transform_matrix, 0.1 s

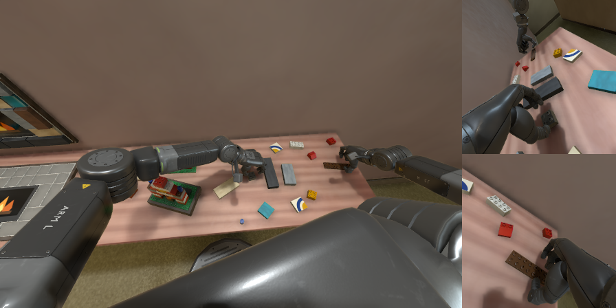R 266 -638 31, 0 1 -100, 91 -41 0, 27, tips 16 18 107, 16 76 108, 6 44 74, -10 40 66, -22 39 60. L 357 -235 49, 3 -7 -100, 9 99 -7, 43, tips 15 -18 125, 24 -76 125, 7 -76 126, -10 -40 66, -22 -39 60. Base. Head -20 54. Camera 60 -30 662, 55 -20 -81, -34 -94 0
right matrix: 0.408 0.913 0.002 0.266 0.913 -0.408 0.013 -0.638 0.013 -0.004 -1.000 0.031; gripper: 0.027; thumb: 0.016 0.018 0.107; index: 0.016 0.076 0.108; middle: 0.006 0.044 0.074; ring: -0.010 0.040 0.066; little: -0.022 0.039 0.060
left matrix: -0.995 0.094 0.026 0.357 0.092 0.993 -0.068 -0.235 -0.032 -0.066 -0.997 0.049; gripper: 0.043; thumb: 0.015 -0.018 0.125; index: 0.024 -0.076 0.125; middle: 0.007 -0.076 0.126; ring: -0.010 -0.040 0.066; little: -0.022 -0.039 0.060
base: 0.000 0.000 0.000
head: -0.350 0.943

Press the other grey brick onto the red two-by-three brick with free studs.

right matrix: 0.415 0.910 -0.001 0.266 0.910 -0.415 0.004 -0.640 0.003 -0.003 -1.000 0.031; ring: -0.010 0.040 0.067; little: -0.022 0.039 0.059
left matrix: -0.995 0.094 0.026 0.356 0.092 0.993 -0.069 -0.235 -0.032 -0.066 -0.997 0.049; little: -0.021 -0.039 0.060
